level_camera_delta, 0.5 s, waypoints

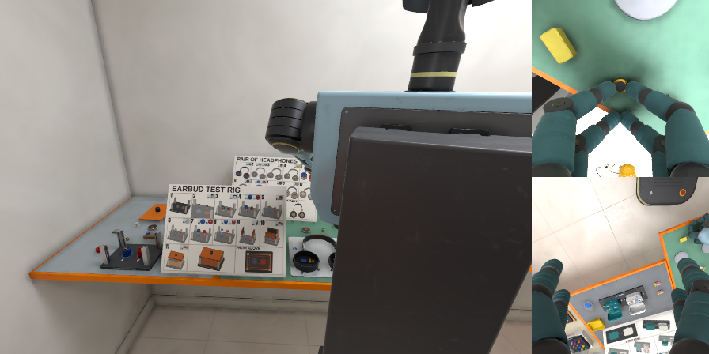R 702 211 513, 0 100 0, -91 0 42, 112, tips 19 -66 131, 19 66 131, -19 66 131, -19 -66 131. L 436 574 626, -1 100 0, 86 1 52, 9, tips 19 13 131, 19 -12 131, -19 -7 131, -19 7 132. Base. Camera 590, 0 35 94, 100 0 0

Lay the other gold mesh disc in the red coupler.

R500500500i500500500 L500500500500500500491t500489496i500517493m500513493r500487493 B500500500
